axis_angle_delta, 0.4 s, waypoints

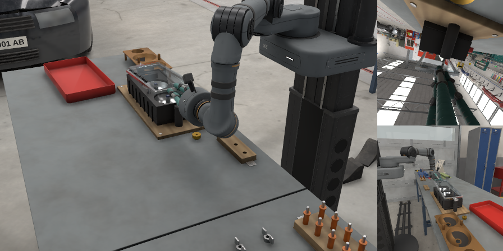R 476 -38 131, 0 -99 -11, 52 9 -85, 15. Base. Camera 946 1074 667, -37 -80 -48, -91 42 0

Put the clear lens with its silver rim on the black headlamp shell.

position: 0.0 0.9 0.5; rotation: 0.68 0.66 0.32 1.6; gripper: 3.0
base: 0.0 0.0 0.0
